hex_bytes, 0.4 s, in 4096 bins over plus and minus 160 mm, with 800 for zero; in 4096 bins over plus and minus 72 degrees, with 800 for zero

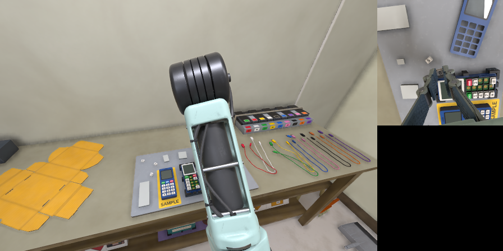R 58 579 533, 0 100 1, 38 0 -93, 15. Base. Camera 659, 0 57 82, 100 0 0

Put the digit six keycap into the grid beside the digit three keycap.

64AA497DC7FD7FF36CEB3800800800
